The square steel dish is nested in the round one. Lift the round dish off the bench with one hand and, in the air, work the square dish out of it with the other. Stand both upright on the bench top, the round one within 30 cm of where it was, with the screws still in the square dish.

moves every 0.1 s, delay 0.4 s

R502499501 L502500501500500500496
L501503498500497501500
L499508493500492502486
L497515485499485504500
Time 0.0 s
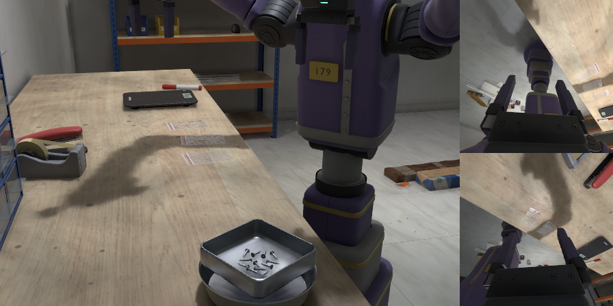C520 R463529485500600500416500554068e475496539 L534535439500600500416500554068e590497439

L495523478498478506490
L493529473498473508500
L493531471498470509490
L493531470497469509500
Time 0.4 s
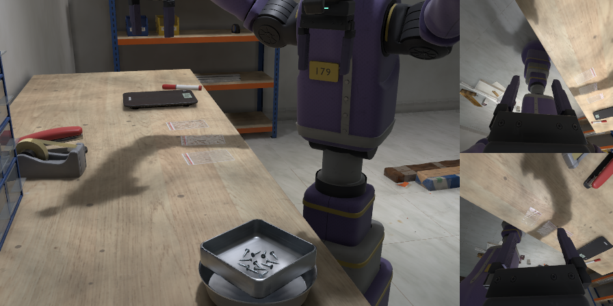C520 R463529486500600500416500554068e475496539 L533538435497600500410498543054e590499438

L493531470497470509489e496513495
L493531470497470509500
L493531470497470509491
L493530470498470509500
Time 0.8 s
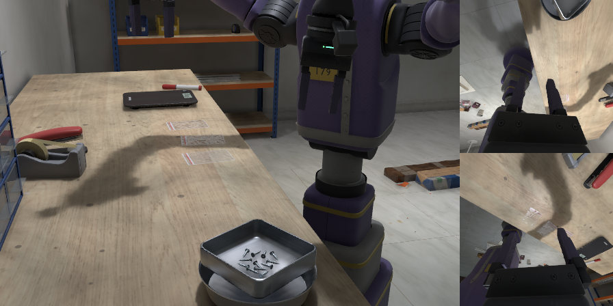C520 R463529485500600500416500554068e475496539 L529552422487599493401487501034e591506435

L494529471498471508496
L495524476497476507500
L497516484498483505500
L499508492499491503500
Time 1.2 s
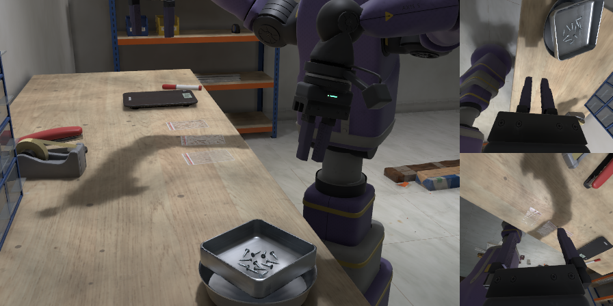C520 R463529486500600500416500554068e475495539 L525566409480597483413475458014e588513433

L501503497499496502500
L502500500499499501500
hold
hold
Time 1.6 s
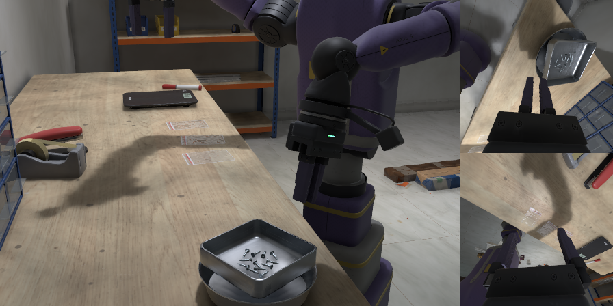C520 R463529485500600500416500554068e475495539 L523574401479595476429468437010e585518433

hold
hold
L503499502
L503498502
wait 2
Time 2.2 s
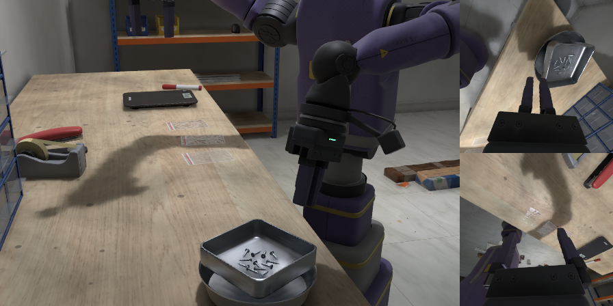C520 R463529486500600500416500554068e475495539 L523574401479594475430467437010e585518433

L501501501
L500506499
L499513498
L498520496
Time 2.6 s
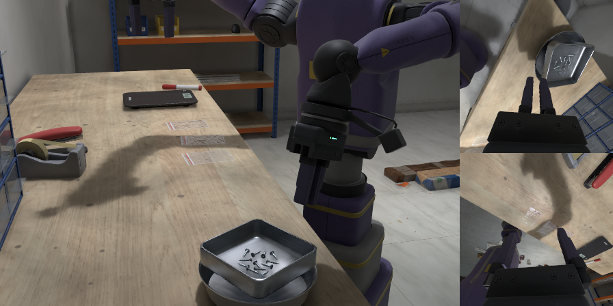C520 R463529486500600500416500554068e475495539 L523574401479594475430467437010e586517433

L497525495e484515501
L497523495
L498518496
L499515498
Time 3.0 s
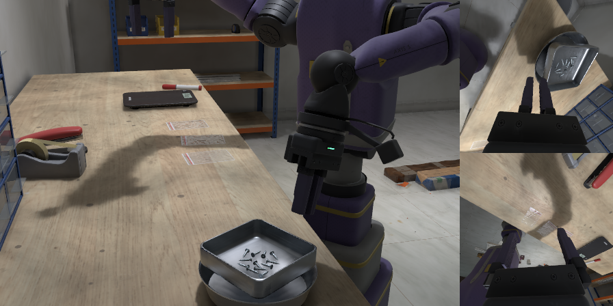C520 R463529486500600500416500554068e475495539 L522580399479594475430468436010e583521433

L500513498
L499511498
L499509499
L501504500
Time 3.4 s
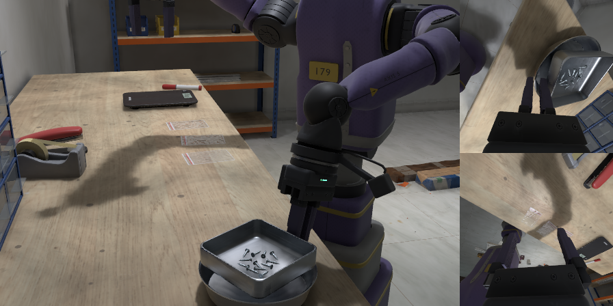C520 R463529486500600500416500554068e475496539 L521589397479595475430468436010e579526433

hold
hold
L502499502500500500490
hold
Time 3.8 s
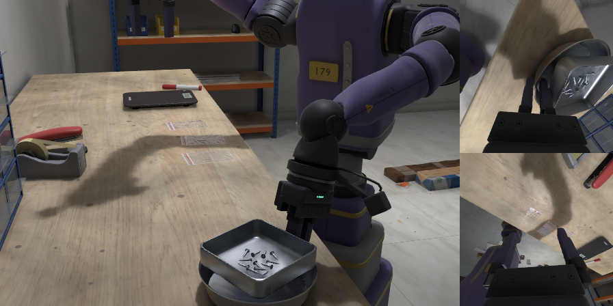C520 R463529486500600500416500554068e475496539 L520593396479594475430468436010e577529434

hold
hold
hold
hold
R505502497500498500497 L502493502
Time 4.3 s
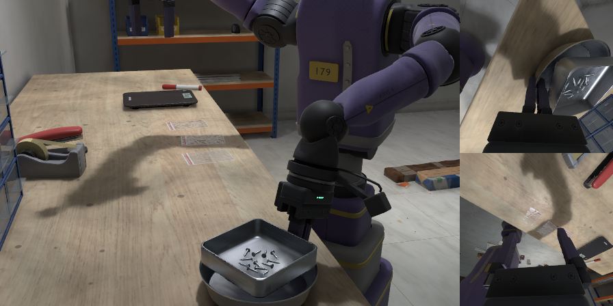C520 R463529486500600500416500554068e475496539 L520593396479595475430468436003e577529434

R510506491499495500490 L502485505500502500500
R516510484499492501500e496506485 L502476515500505501500
R522514478498489501491e496507479 L503470527500509501500
R525517473498486500500 L504472537500513500500
R527518471498485500492 L504477544500516500500e514480500
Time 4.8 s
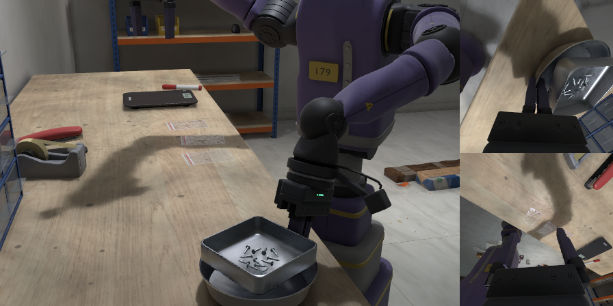C520 R464530483500600500414500551058e475496538 L520590397479595475429468437002e578528434

R527519470497484501500 L503483548500517500500
R527519470497484501491 L503486551501518500500
R527519469497485500500 L503489553501518501500
R527518470497485500493 L504491553501518501500
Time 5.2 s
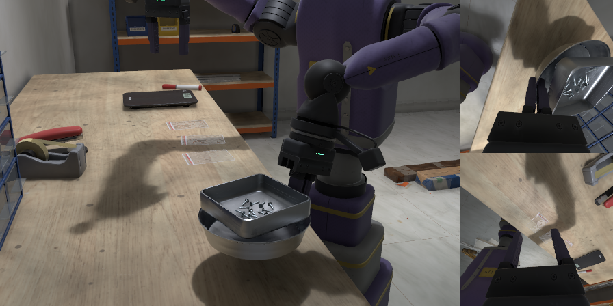C520 R472537473500600498407500536042e474497532 L520580409475594478420468449002e584520432

R526517472498485500500 L504492550500518500500
R524516475498487500497e511505471 L503494546500517500500e495493502
R517512481498490500500e509503478 L502496534501512501500e495494503
R511507489498493500500 L502497522501507501500
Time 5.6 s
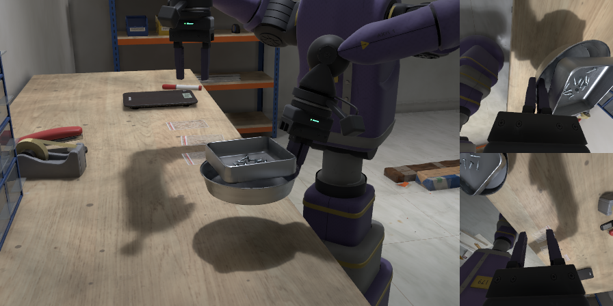C520 R485546458499600494401500510025e476499517 L522574434470594487409467476002e590513433

R506503495 L501498511
L500499504500501500500
hold
hold
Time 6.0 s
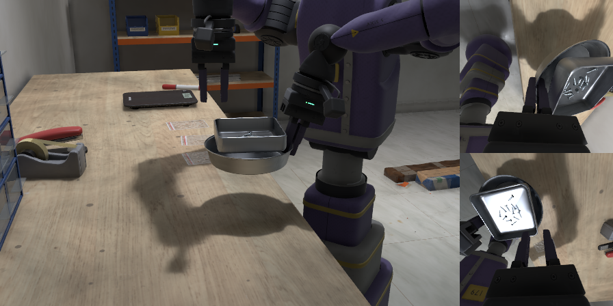C520 R493552449501600493400500494022e480500508 L523573449468594493406468493002e588511434

hold
hold
R501499502 L501498501500500501500
hold
R502499502
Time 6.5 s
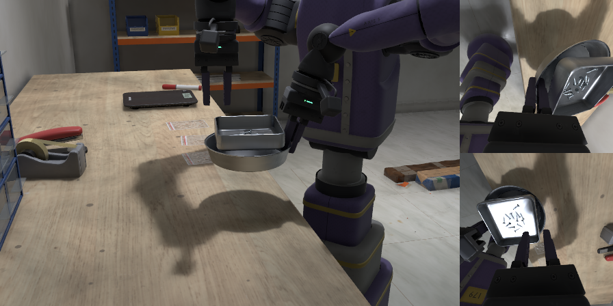C520 R493552449501600492400500494022e480500507 L523573450468595494405468494002e587511434

hold
hold
hold
R500507500
R499516499500499501500
